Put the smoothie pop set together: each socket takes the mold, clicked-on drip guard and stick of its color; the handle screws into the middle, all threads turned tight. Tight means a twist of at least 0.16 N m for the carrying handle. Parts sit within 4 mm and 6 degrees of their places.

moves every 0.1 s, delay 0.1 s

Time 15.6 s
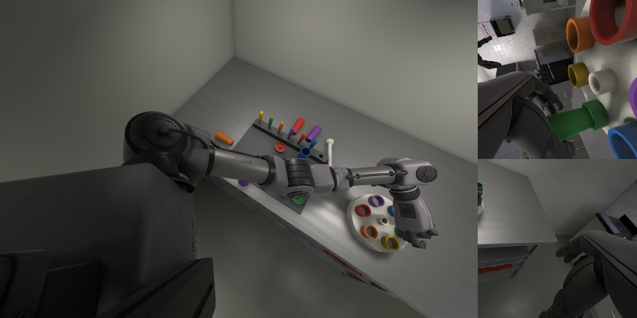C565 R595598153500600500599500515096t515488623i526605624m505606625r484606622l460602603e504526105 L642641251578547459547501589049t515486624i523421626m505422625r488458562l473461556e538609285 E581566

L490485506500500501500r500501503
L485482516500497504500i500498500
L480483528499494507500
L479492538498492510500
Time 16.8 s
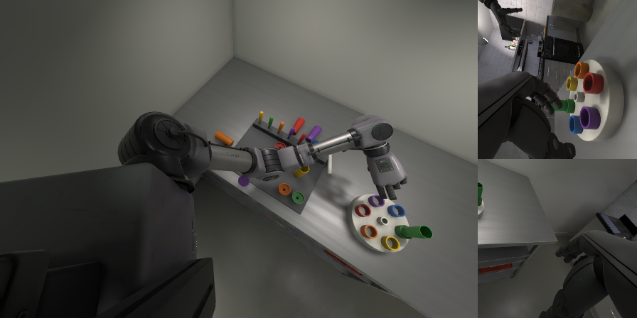C565 R595598153500600500599500515096t515488623i526605624m505606625r484606622l460602603e504526105 L622638291561577479507521598054t515488624i524419626m505419625r489460566l473462559e523627305 E581566

L487504533498488515500
L488504532498489514500
L488504533498489514500
L488504534497489514500
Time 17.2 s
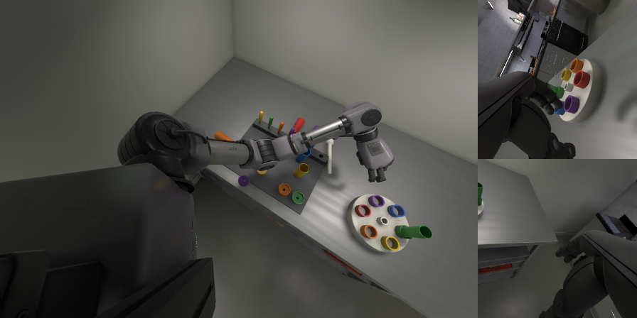C565 R595598153500600500599500515096t515488623i526605624m505606625r484606622l460602603e504526105 L615640305546588486485523596054t515488624i524419626m505419625r489460566l473462559e520626314 E581566

L488504534497488514500
L487505533498488515500
L487505533498489515500
L488504534498489514500
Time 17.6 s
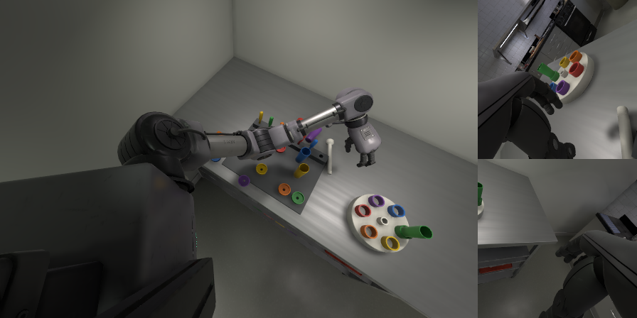C565 R595598153500600500599500515096t515488623i526605624m505606625r484606622l460602603e504526105 L609642320528595488464522591054t515488624i524419626m505419625r489460566l473462559e518623323 E581566

L487505536498489514500
L487505537498489514500
L486505539497488515500
L485506540498488515500
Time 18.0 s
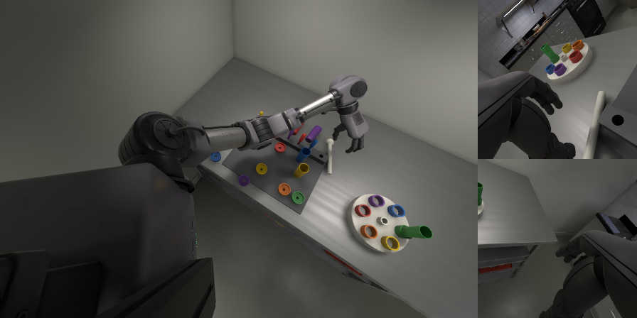C565 R595598153500600500599500515096t515488623i526605624m505606625r484606622l460602603e504526105 L603645336508599488445515582054t515488624i524419626m505419625r489460566l473462559e518617331 E581566

L485506541498489514500
L484506542498489513500
L484507542498490512500
L488509531499493509500
